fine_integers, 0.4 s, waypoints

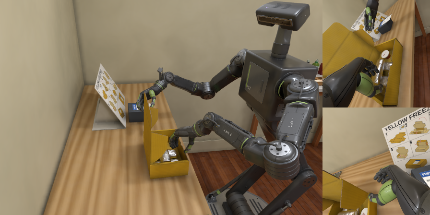R 576 -192 980, 16 85 -51, 95 -28 -17, 43, tips 15 18 125, 21 75 126, 4 75 125, -12 75 122, -28 77 109. L 447 79 908, 20 0 -98, -66 74 -13, 35, tips 15 -21 124, 21 -72 125, 4 -72 125, -12 -72 122, -28 -75 109. Base. Camera 686 914 1565, -15 -87 -47, -99 16 2
57636,-19174,98018,-18610,-12569,-9044,4255,1546,1765,12452,2123,7501,12562,356,7538,12539,-1236,7550,12186,-2791,7717,10919,44677,7903,90820,-10617,27532,-1011,3526,1501,-2149,12424,2126,-7190,12531,438,-7160,12482,-1239,-7234,12170,-2776,-7473,10879,0,0,0

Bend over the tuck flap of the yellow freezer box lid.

55205,-18036,106786,-20821,-16763,-7716,4222,1536,1798,12448,2138,7504,12583,355,7581,12556,-1240,7568,12190,-2787,7722,10916,46045,12531,90848,-4463,28593,-255,3556,1497,-2160,12424,2047,-7199,12490,443,-7093,12493,-1236,-7274,12112,-2780,-7477,10876,0,1,1
